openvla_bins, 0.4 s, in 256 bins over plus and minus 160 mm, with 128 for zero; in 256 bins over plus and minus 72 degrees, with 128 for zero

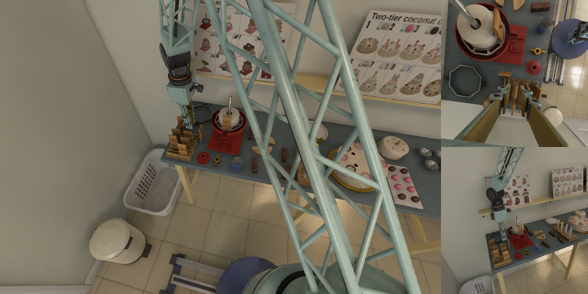R -150 -122 917, 2 59 81, -23 79 -57, 25. Base. Camera 844, 0 -59 -81

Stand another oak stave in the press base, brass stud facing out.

115 142 143 128 128 128 36 128 128 128
